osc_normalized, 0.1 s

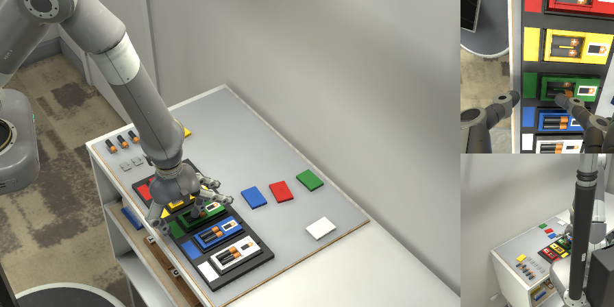R 452 -150 64, 6 2 -100, 95 30 7, 59, tips 0 -42 176, 30 124 157, 0 40 178, -30 122 159. Base. Camera 299 -1163 1248, 19 70 -69, 96 -29 -2

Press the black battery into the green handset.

[-0.001, -0.001, 0.037, 0.000, 0.000, 0.000, 0.26, 0.000, 0.000, 0.000, 0.000, 0.000, 0.000, 0.000, 0.000, 0.000, 0.000, 0.000, 0.000, 0.000, 0.000, 0.000]
